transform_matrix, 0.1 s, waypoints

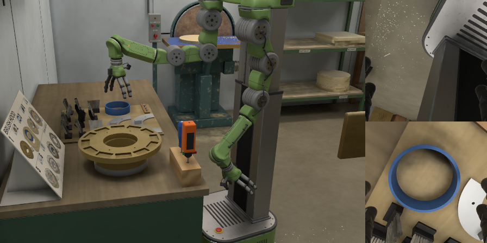R 551 -287 954, 0 0 -100, -42 91 0, 126, tips 18 -74 147, 18 74 147, -18 74 147, -18 -74 147. L 88 215 555, -53 0 -85, 36 -90 -23, 126, tips 18 74 147, 18 -74 147, -18 -74 147, -18 74 147. Base. Camera 1058 1620 1577, -39 -84 -37, -91 41 2
right matrix: -0.907 -0.421 0.002 0.551 -0.421 0.907 0.000 -0.287 -0.002 -0.001 -1.000 0.954; gripper: 0.126; thumb: 0.018 -0.074 0.147; index: 0.018 0.074 0.147; middle: -0.018 0.074 0.147; ring: -0.018 -0.074 0.147
left matrix: 0.765 0.364 -0.532 0.088 0.432 -0.902 0.003 0.215 -0.478 -0.232 -0.847 0.555; gripper: 0.126; thumb: 0.018 0.074 0.147; index: 0.018 -0.074 0.147; middle: -0.018 -0.074 0.147; ring: -0.018 0.074 0.147
base: 0.000 0.000 0.000

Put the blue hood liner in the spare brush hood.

right matrix: -0.907 -0.421 0.002 0.551 -0.421 0.907 0.001 -0.287 -0.002 0.000 -1.000 0.934
left matrix: 0.769 0.362 -0.527 0.087 0.426 -0.905 0.000 0.215 -0.477 -0.224 -0.850 0.555
base: 0.000 -0.001 0.000
